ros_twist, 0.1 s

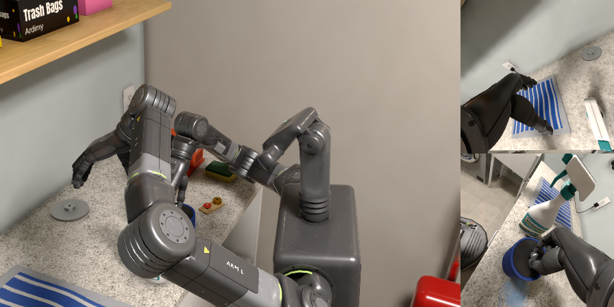R 387 -206 997, -3 -3 -100, 38 92 -4, 7, tips 17 31 125, 17 60 126, 7 45 63, -10 43 55, -22 42 51. L 479 16 1199, 0 0 -100, -100 0 0, 96, tips 15 12 123, 21 -106 124, 4 -106 125, -13 -107 122, -28 -104 102. Base. Camera 101 979 1831, 11 -87 -48, -99 -15 5

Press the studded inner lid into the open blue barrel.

right_twist: {linear: {x: 0.041, y: -0.008, z: 0.076}, angular: {x: 0.01, y: 0.01, z: -0.17}}
right_gripper: {position: 0.007}
right_thumb: {thumb_x: 0.000, thumb_y: 0.000, thumb_z: 0.000}
right_index: {index_x: 0.000, index_y: 0.000, index_z: 0.000}
right_middle: {middle_x: 0.000, middle_y: 0.000, middle_z: 0.000}
right_ring: {ring_x: 0.000, ring_y: 0.000, ring_z: 0.000}
right_little: {little_x: 0.000, little_y: 0.000, little_z: 0.000}
left_twist: {linear: {x: -0.006, y: -0.001, z: 0.003}, angular: {x: 0.00, y: 0.00, z: 0.00}}
left_gripper: {position: 0.096}
left_thumb: {thumb_x: 0.000, thumb_y: 0.000, thumb_z: 0.000}
left_index: {index_x: 0.000, index_y: 0.000, index_z: 0.000}
left_middle: {middle_x: 0.000, middle_y: 0.000, middle_z: 0.000}
left_ring: {ring_x: 0.000, ring_y: 0.000, ring_z: 0.000}
left_little: {little_x: 0.000, little_y: 0.000, little_z: 0.000}
cmd_vel: {linear: {x: 0.000, y: 0.000}, angular: {z: 0.00}}
